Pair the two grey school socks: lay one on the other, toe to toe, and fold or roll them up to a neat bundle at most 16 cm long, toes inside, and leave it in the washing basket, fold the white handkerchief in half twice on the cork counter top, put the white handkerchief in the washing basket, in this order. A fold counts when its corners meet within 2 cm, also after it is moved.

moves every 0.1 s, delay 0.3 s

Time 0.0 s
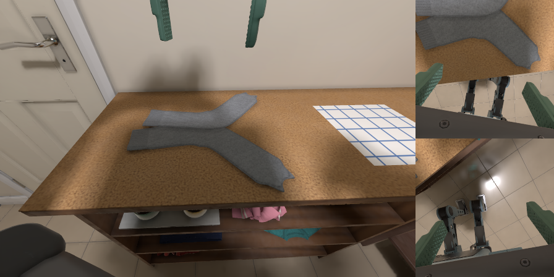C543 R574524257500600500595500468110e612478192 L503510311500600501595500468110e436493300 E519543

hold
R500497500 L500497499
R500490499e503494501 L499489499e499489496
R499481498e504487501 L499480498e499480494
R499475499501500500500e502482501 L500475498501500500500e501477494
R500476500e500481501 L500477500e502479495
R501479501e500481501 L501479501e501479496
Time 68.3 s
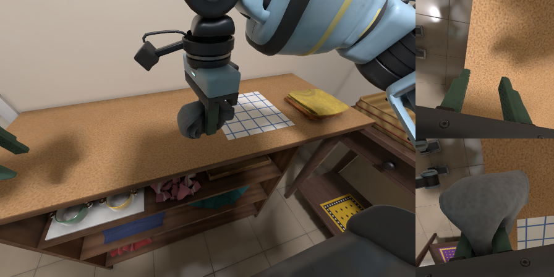C545 R503552310500600500460500592015e578516314 L418555291496599514474485595041e376514222 E481545

B499497500
B498496500
B498495500
B497494500
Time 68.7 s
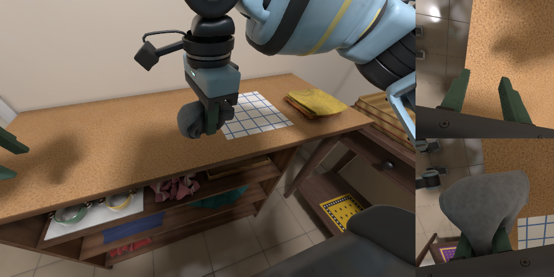C545 R503552310500600500460500592015e578516314 L418555291496599514474485595041e376514222 E481545

B497494499
B496493499
B496492499
B496491499
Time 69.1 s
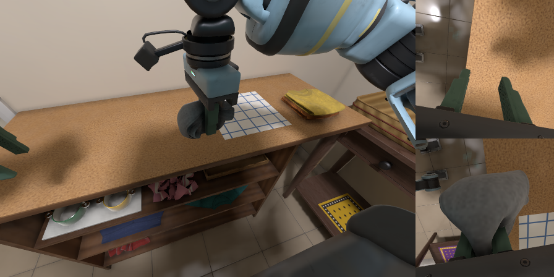C545 R503552310500600500460500592015e579516314 L418555291496599514474485596041e376514222 E481545

B496491499
B495491499
B495491499
B495491499
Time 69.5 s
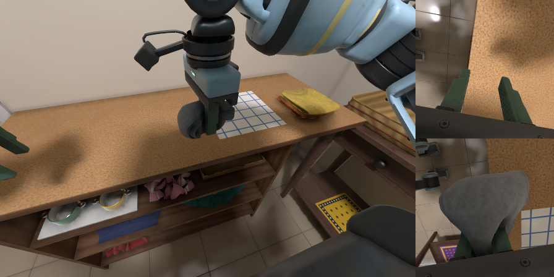C545 R503552310500600500460500592015e579516314 L418555291496599514474485595041e376514222 E481545

B496491499
B496492500
B496492500
B496493499
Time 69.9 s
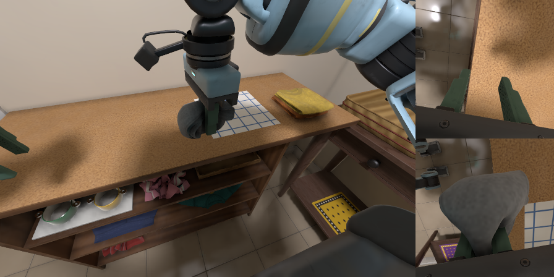C545 R503552310500600500460500592015e579516314 L418555291496599514474485595041e376514222 E481545

B497494499
B498495499
B498495500
hold
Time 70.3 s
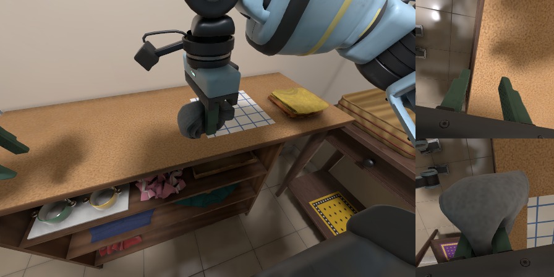C545 R503552310500600500460500592015e579516314 L418555291496599514474485595041e376514222 E481545

B499498500
hold
hold
B499498500
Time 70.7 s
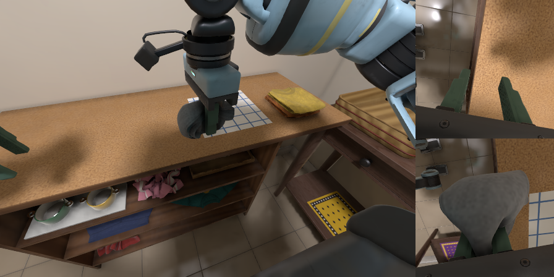C545 R503552310500600500460500592015e578516314 L418555291496599514474485595041e376514222 E481545

B498497500
B498496499
B498495499
B497494499
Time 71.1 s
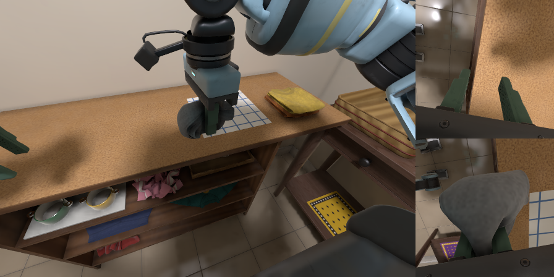C545 R503552310500600500460500592015e579516314 L418555291496599514474485596041e376514222 E481545

B496493500
B496492500
B496491499
B496491499
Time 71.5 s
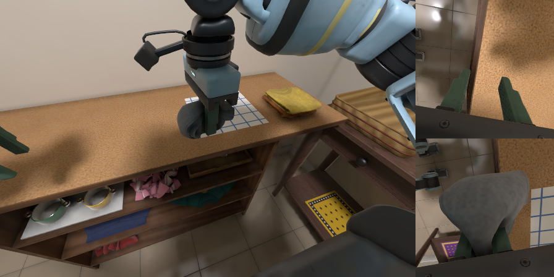C545 R503552310500600500460500592015e579516314 L418555291496599514474485596041e376514221 E481545

B495491499
B495491499
B495491499
B496491499
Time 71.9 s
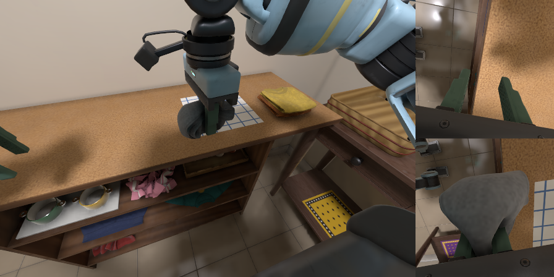C545 R503552310500600500460500592015e579516314 L418555291496599514474485596041e376514221 E481545

B496491499
B496492499
B496493500
B497493500
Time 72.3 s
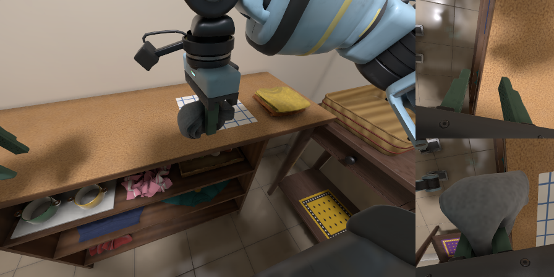C545 R503552310500600500460500592015e579516314 L418555291496599514474485595041e376514222 E481545

B497494499
B498495499
B498497500
B499498500
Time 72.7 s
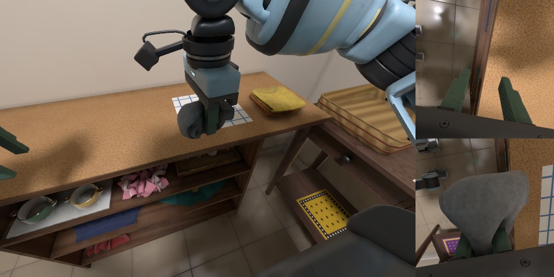C545 R503552310500600500460500592015e579516314 L418555291496599515474485595041e376514222 E481545

hold
B500499500
B499498500
B498498500
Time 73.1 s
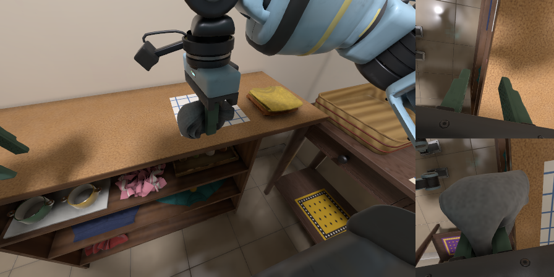C545 R503552310500600500460500592015e578516314 L418555291496599515474485595041e376514222 E481545

B498497500
B498495499
B497494499
B497493499
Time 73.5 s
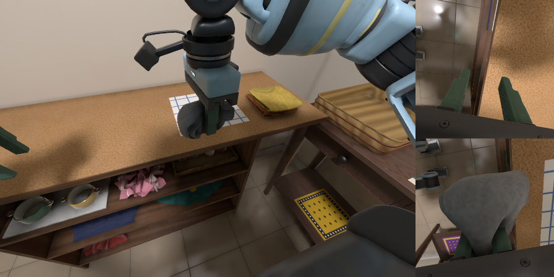C545 R503552310500600500460500592015e578516314 L418555291496599514474485595041e376514222 E481545

B496493500
B496492499
B496491499
B496491499
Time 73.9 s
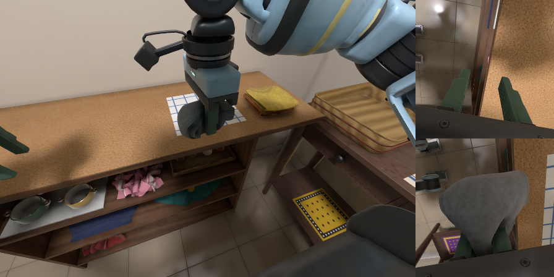C545 R503552310500600500460500592015e579516314 L418555291496599514474485595041e376514222 E481545

B495491499
B495491499
B496491499
B496491499
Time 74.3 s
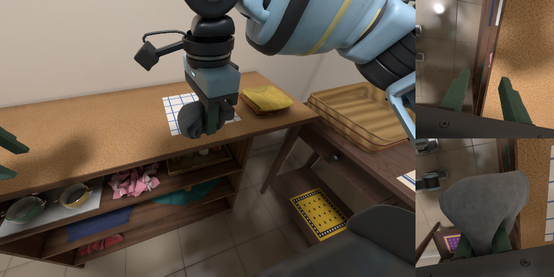C545 R503552310500600500460500592015e579516314 L418555291496599514474485596041e376514222 E481545

B496491500
B496492500
B496493499
B497494499
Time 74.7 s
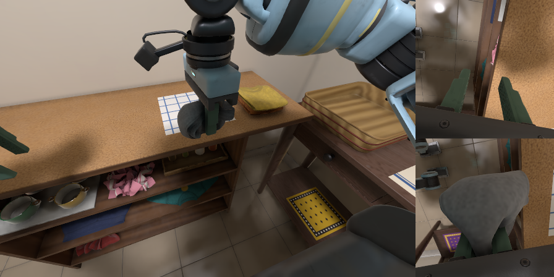C545 R503552310500600500460500592015e578516314 L418555291496599514474485595041e376514222 E481545

B497495500
B498496500
B498497499
B499498499
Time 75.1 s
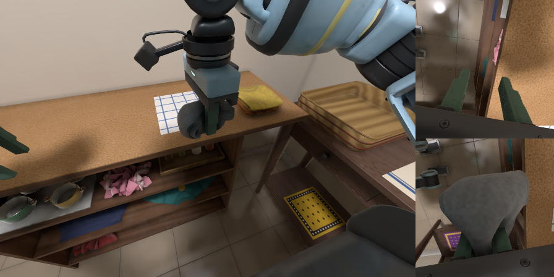C545 R503552310500600500460500592015e579516314 L418555291496599514474485595041e376514222 E481545

hold
B500499500
B499498500
B498497500
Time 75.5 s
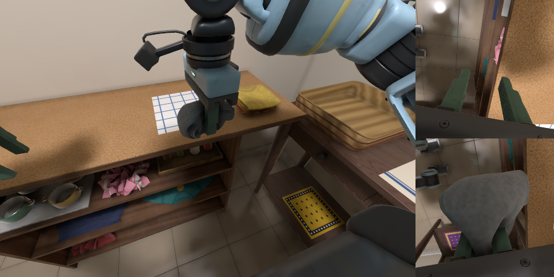C545 R503552310500600500460500592015e578516314 L418555291496599514474485595041e376514222 E481545

B498496500
B498495500
B497494499
B496493499
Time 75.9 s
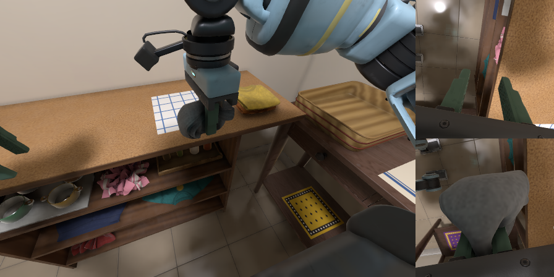C545 R503552310500600500460500592015e579516314 L418555291496599514474485595041e376514222 E481545

B496492499
B496491499
B496491499
B495491500
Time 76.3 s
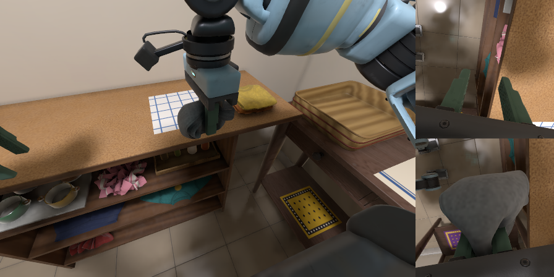C545 R503552310500600500460500592015e579516314 L418555291496599514474485595041e376514222 E481545

B495491500
B496491499
B496491499
B496492499
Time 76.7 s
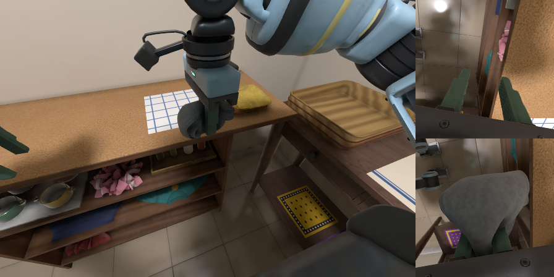C545 R503552310500600500460500592015e579516314 L418555291496599514474485596041e376514222 E481545

B496492499
B496493499
B497494500
B498495500
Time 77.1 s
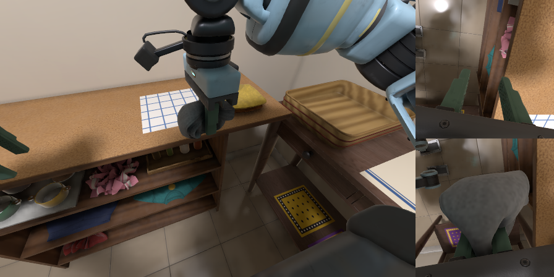C545 R503552310500600500460500592015e579516314 L418555291496599514474485595041e376514222 E481545

B498497499
B499498499
hold
B499498500
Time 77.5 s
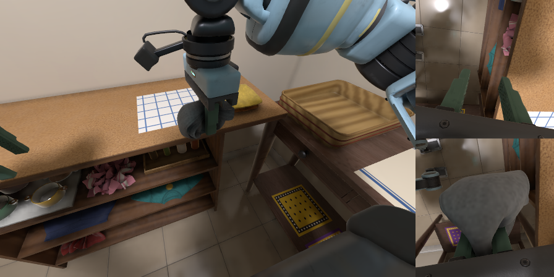C545 R503552310500600500460500592015e578516314 L418555291496599514474485595041e376514222 E481545

B498496500
B496492500
B494489499
B494487499
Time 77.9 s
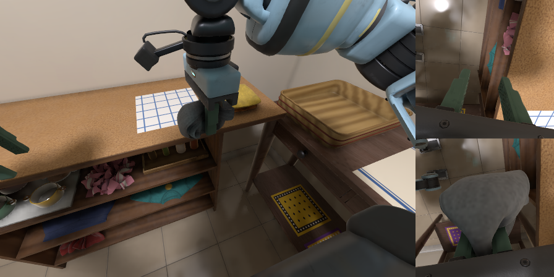C545 R503552310500600500460500592015e579516314 L419555291496599514474485596041e376514222 E481545

B494487499
B494489499
B495491499
B497494499
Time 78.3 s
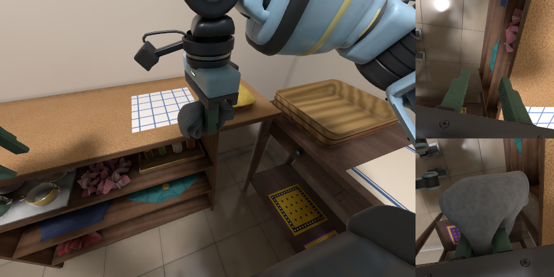C545 R503552310500600500460500592015e579516314 L418555291496599515474485595041e377514222 E481545

hold
hold
hold
hold
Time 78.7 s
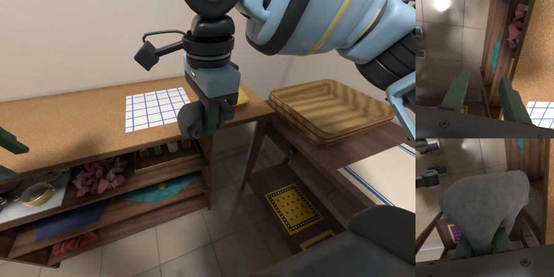C545 R503552310500600500460500592015e578516314 L418555291496599514474485595041e376514222 E481545

hold
hold
hold
hold
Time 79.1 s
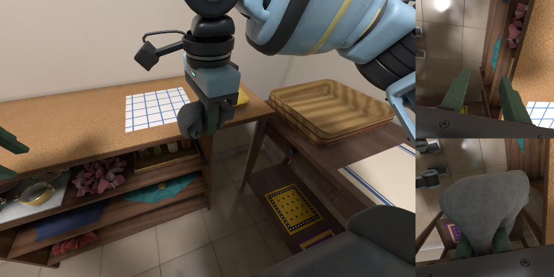C545 R503552310500600500460500592015e578516314 L418555291496599514474485595041e376514222 E481545

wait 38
R510500510501501500500
R522501521501502500500
R532502530502503500500
R537502535503503499500e531504494
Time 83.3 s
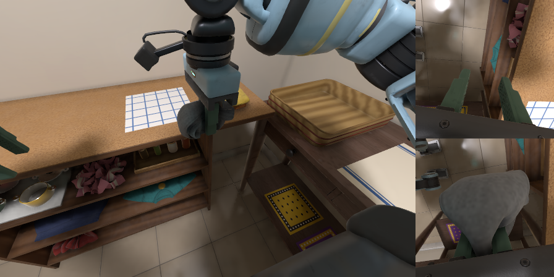C545 R504552312500600501461499592015e580516314 L418555291496599514474485595041e376514222 E481545

R540501537503503498500e531496490
R540501538503503499500e530496489
R540501538503504499500e527503491
R540501538503504499500e522507493
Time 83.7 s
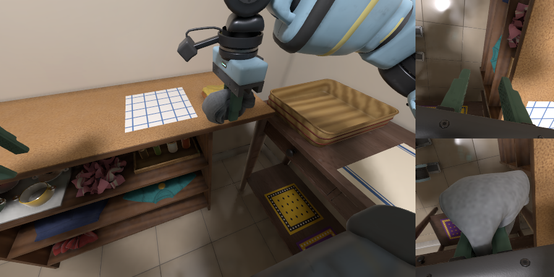C545 R520553326501600504464497593015e593518311 L418555291496599514474485595041e376514222 E481545

R540502538503503499500e520507493
R540502538503503499500e518506493
R540501538503504499500e514504494
R539501538503504499500
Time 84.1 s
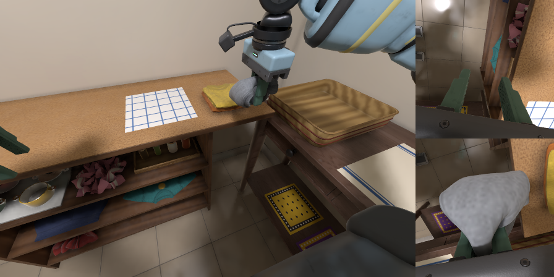C545 R537553344502600507469494595014e604520308 L418555291496599514474485596041e376514222 E481545

R539501538503503499500
R540502538503503499500
R540502539503504500500
R539502539503504500500e499499500
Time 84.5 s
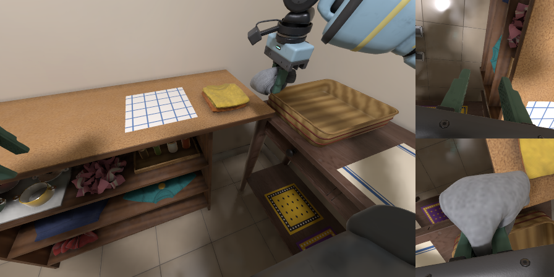C545 R555554361504599511473491596014e609522306 L418555291496599514474485595041e376514222 E481545

R539503537504504499500
R540504536504504499500
R542511532
R543517527502501500500
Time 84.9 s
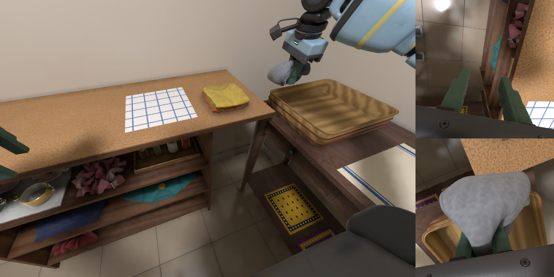C545 R573555378506599514478487597014e608523306 L418555291496599514474485595041e376514222 E481545

R541526521
R536534516
R525543510
R515548506
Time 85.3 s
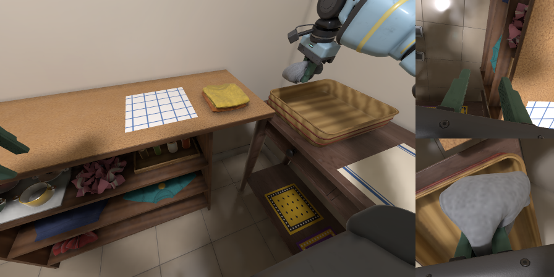C545 R592562390506599516480486597014e607527308 L418555291496599515474485595041e376514222 E481545

R507544503
R502535501
R500525500
R499518500
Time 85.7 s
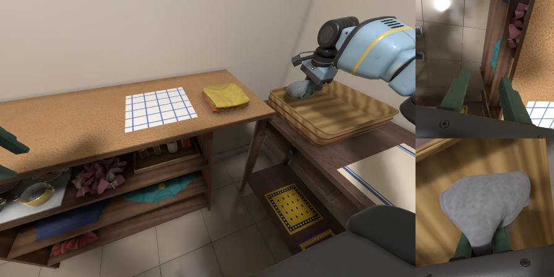C545 R600582393507598516480485597014e609536308 L418555291496599514474485595041e376514222 E481545

R499509500
R500502500
hold
R500500500
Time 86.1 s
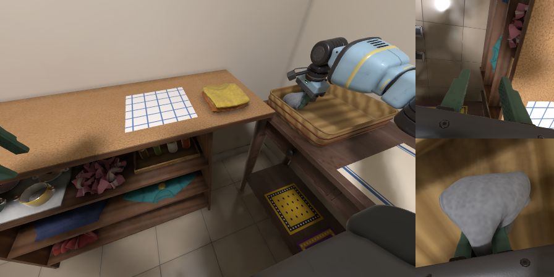C545 R600590393507598516480485597014e610540307 L418555291496599514474485595041e376514222 E481545

R500500500500500500540
R500500500500500500540
R499500500500500500540
R499500500500500500540
hold
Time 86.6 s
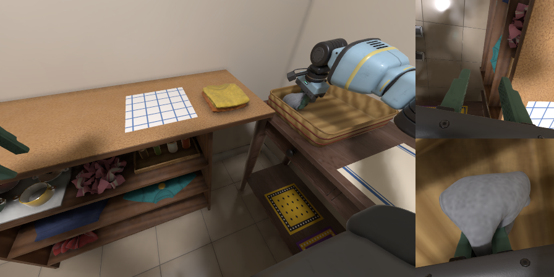C545 R600590393507598516480485597027e610540307 L418555291496599514474485595041e376514222 E481545

hold
R500498500
R500490500e499492501
R500480500
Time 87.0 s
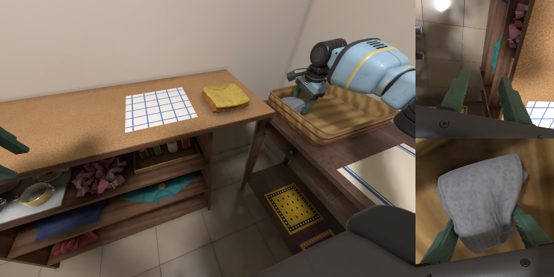C545 R600590393507598516480485597075e610540308 L418555291496599514474485595041e376514222 E481545

R500468500
R500459500
R500453500
R500454500
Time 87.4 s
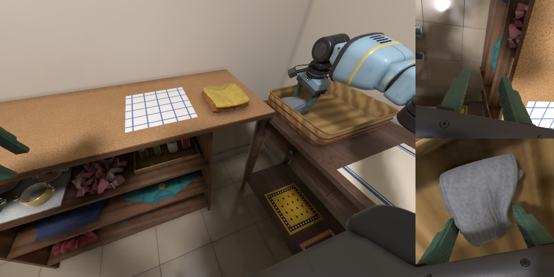C545 R600584393507598516480485597075e609535308 L418555291496599514474485595041e376514222 E481545

R500471500
R500490500
hold
hold
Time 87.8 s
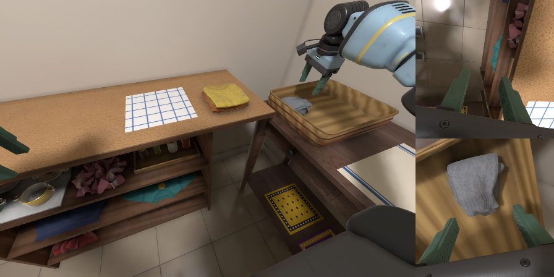C545 R600565393506598517480485597075e606528309 L418555291496599514474485595041e376514222 E481545

hold
hold
hold
hold
hold
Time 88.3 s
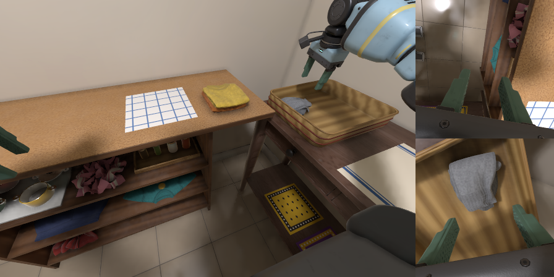C545 R600564393507598516480485597075e605528309 L418555291496599514474485595041e376514222 E481545

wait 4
R487498497501499501460 L504504512501500500460
R472495494502498501460e508497494 L508508526502499501500
R459494491503498502460 L512512538503498502500
R451492489503497503460 L514515545504498501500
R448491488503496503460 L515516548504499501500
R447491488503496503500 L515515549505499502500e524502536
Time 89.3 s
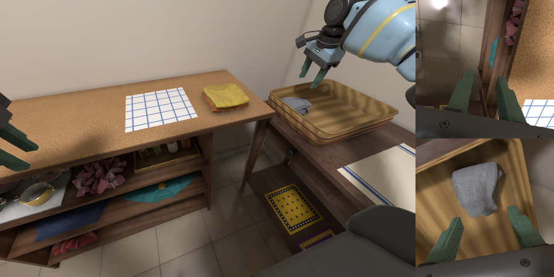C545 R592563391505598519478483596047e608527307 L421557299495599516473483595016e380514230 E481545

R448492488503497504500 L515515549505498502500e526502534
R448492488504497504500e491495503 L515515548505498501500e527505534
R447492488504496503500e488495505 L515515548505499501500
R446492488503496503500e485494505 L515515549505499502500
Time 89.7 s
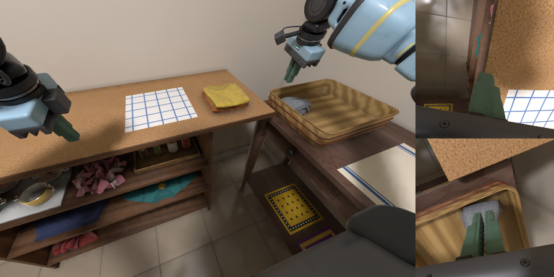C545 R569559385499597524474477594000e606527308 L428563320493597522472477593000e390515246 E481545

R447496489503496504500 L515516549505498502500
R447499491504496504500 L515514548505498502500
R447505491503497503500 L512512539504499501500
R447508492 L509508527503499501500
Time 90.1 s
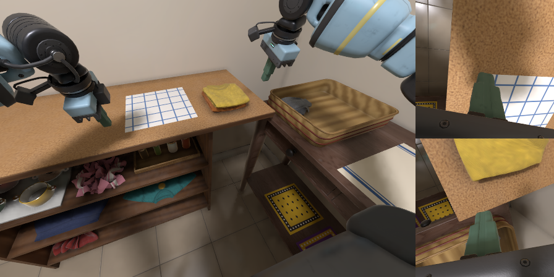C545 R545556380493595529471470591000e600524311 L434570341490596528470471591000e404520260 E481545

R448513493e467500509 L504504514
R449516495e464500508
R450519496
R451523497
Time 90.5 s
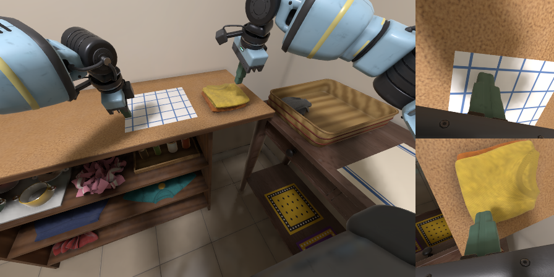C545 R522558376489594532468466589000e587525315 L439575356488594531468467589000e415524268 E481545

R452524498
R454524498
R463519498
R474513498e478503498
